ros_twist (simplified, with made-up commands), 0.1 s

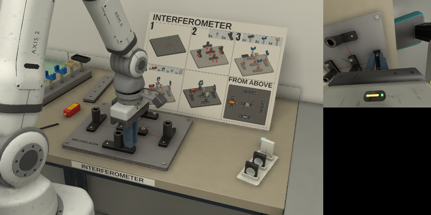R 371 -131 48, 0 0 -100, -98 22 0, 13. Base. Camera -489 -426 670, 84 21 -50, 25 -97 1

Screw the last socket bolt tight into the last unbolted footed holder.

twist: {linear: {x: 0.005, y: 0.001, z: -0.059}, angular: {x: -0.06, y: 0.08, z: 2.27}}
gripper: {position: 0.013}
cmd_vel: {linear: {x: 0.000, y: 0.000}, angular: {z: 0.00}}
